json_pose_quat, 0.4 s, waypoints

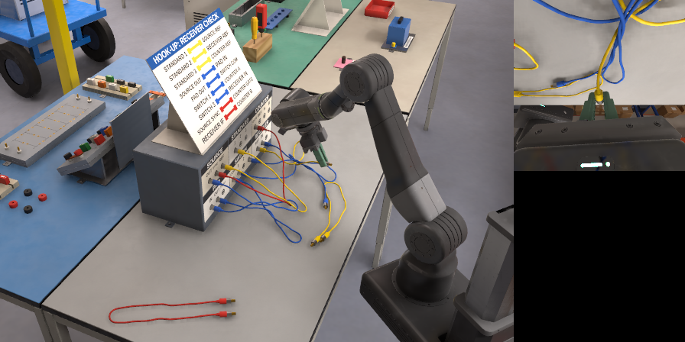R 552 23 90, -30 -33 -90, 74 -67 0, 14. Camera -656 863 1136, 72 -36 -60, -44 -90 0
{"arm": {"position": [0.552, 0.023, 0.090], "rotation": [0.090, 0.891, 0.393, -0.210], "gripper": 0.014}}

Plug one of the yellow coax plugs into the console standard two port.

{"arm": {"position": [0.563, 0.061, 0.114], "rotation": [0.147, 0.744, 0.627, -0.177], "gripper": 0.000}}
